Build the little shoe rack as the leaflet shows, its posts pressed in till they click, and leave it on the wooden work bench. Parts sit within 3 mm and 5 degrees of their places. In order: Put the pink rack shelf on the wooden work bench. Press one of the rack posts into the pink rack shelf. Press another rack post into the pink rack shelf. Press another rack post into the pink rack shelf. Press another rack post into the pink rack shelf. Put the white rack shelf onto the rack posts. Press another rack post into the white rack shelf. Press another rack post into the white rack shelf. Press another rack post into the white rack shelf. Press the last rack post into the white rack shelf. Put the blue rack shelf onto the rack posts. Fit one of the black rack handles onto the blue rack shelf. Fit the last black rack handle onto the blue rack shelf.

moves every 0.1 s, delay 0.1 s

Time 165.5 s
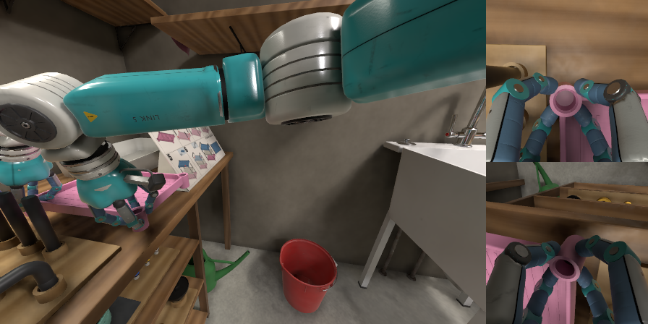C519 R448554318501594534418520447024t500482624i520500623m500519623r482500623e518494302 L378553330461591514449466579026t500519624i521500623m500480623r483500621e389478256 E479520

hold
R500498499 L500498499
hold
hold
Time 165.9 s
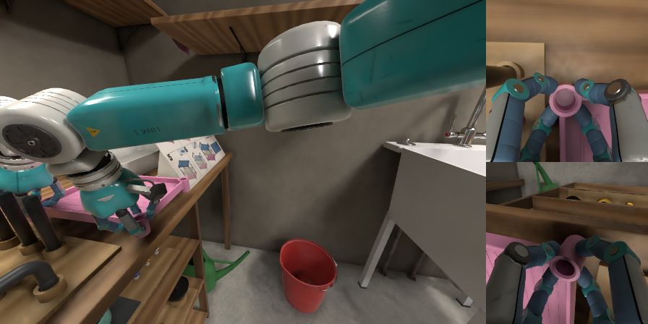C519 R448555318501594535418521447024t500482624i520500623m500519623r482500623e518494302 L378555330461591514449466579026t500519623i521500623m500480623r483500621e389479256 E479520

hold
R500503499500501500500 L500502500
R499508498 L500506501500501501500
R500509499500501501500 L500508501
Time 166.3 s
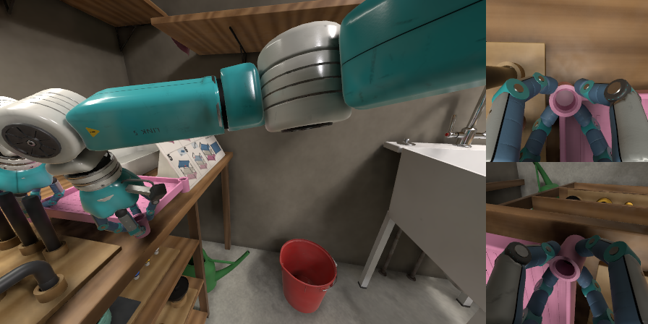C519 R447557318501594534417520447024t500482624i520500623m500519623r482500623e517495301 L378556331461591514449466579026t500519623i521500623m500480623r483500621e390480257 E479520

R500507499 L500506500
R500505499 L501505499
R500504499 L500504499
R500502499 L500503499
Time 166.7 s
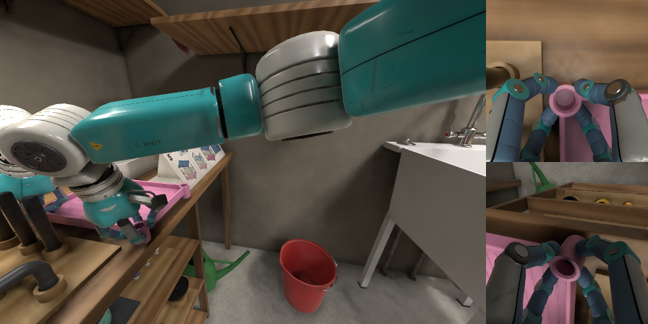C519 R447561318501594534417520448024t500482624i520500623m500519623r482500623e517497300 L378560331461591514450466580026t500519623i521500623m500480623r483500621e391482257 E479520

R501501499 L501502499
hold
R500500500
R500500500
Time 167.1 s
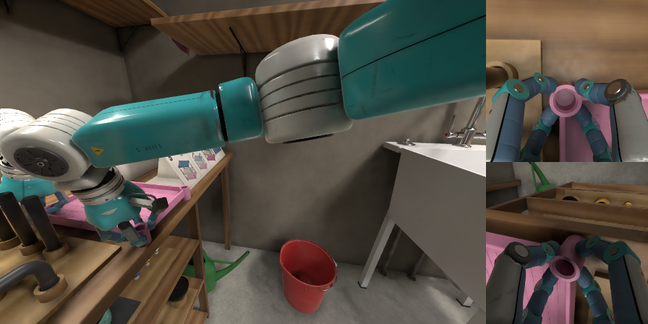C519 R447561318501594534417519448024t500482624i520500623m500519623r482500623e517497300 L378560331460591514450466580026t500519623i521500623m500480623r483500621e391482257 E479520

hold
R500500499500500499500t500511495i489499496m499486494r515499492 L500502499499500500500t500490495i488501494m500511495r509501496
R500499500t500504499i496500499m500495498r505500498 L500500499t500496499i496500499m500504499r503500499
R500498500t500499500i501500500m500501500r499500500 L500499499500500500500t500501500i501500500m500499500r499500500
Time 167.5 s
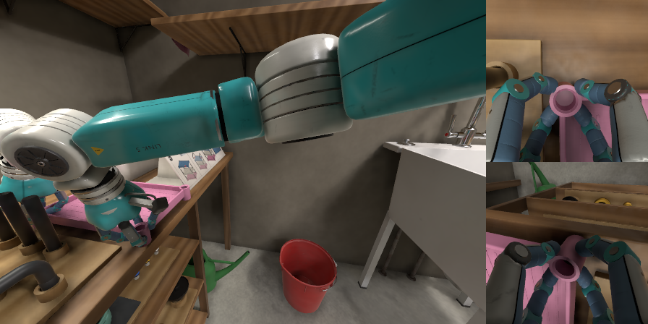C519 R447561318501594534417520448024t500482624i520500623m500519623r482500623e517497300 L378560331461591514450466580026t500519623i521500623m500480623r483500621e392482258 E479520

Rt500498500i502500500m500502500r498500500 Lt500502500i502500500m500498500r498500500
Rt500497500i503500500m500503500r497500500 Lt500503500i503500500m500497500r497500500
Rt500496500i504500500m500504500r496500500 Lt500504500i504500500m500496500r495500501
R501497499t500492499i508500500m500508500r492500500 L500497499t500511499i510500500m500488500r486500502
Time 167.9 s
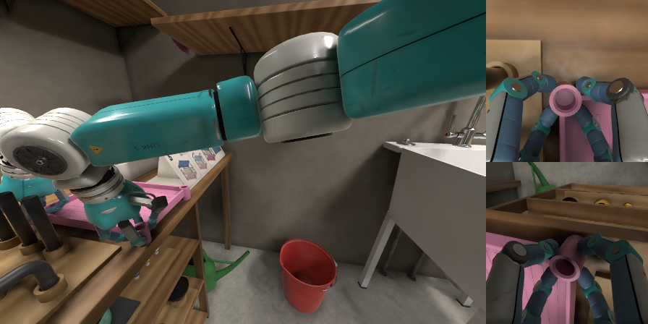C519 R447561318501594534417520448030t500479624i523500623m500522623r479500623e517497300 L378560331461591514450466580031t500522624i524500623m500477623r482500620e391482257 E479520

R501489499t500494499i505500500m500506500 L500489499t500509499i507500499m500491500r482500502
R501479499i503500500m500503500 L501479499i505500499r481500502
R503468500m500501500 L504467499i502500500r492500501
R508461501 L509460499r500500501
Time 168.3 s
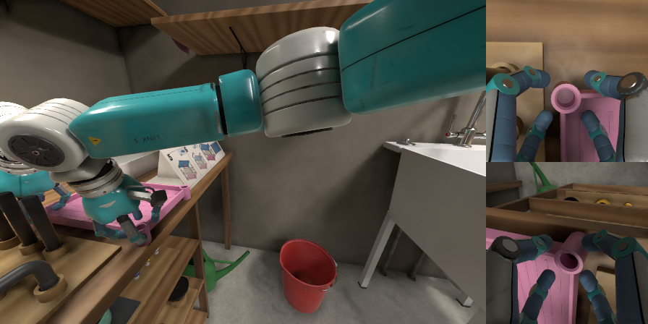C519 R447555318501594534417520448042t500472623i528500623m500528623r473500624e518493302 L378554331461591514450466580050t500531623i531500623m500468623r465500623e390477256 E479520

R517462505 L515462500501500499500r504500500
R526467508 L521468500502499497500r504500500
R537475512502501499500 L524476499504497493500
R547482515504501498500 L526482499507495489500
